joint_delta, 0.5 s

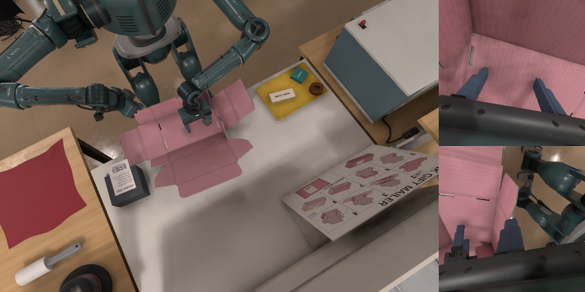R joints 100 66 -109 132 105 -65 132, 304 -169 972, -14 37 -92, -95 -31 2, 0. L joints 73 16 -90 95 66 -84 76, 443 -2 882, 14 -3 -99, -8 -100 1, 80. Torso joints 421. Base. Camera 845 -88 1826, -29 11 -95, 48 87 -4

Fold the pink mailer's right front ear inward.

R379617424533407654630501 L484499490485485517493500
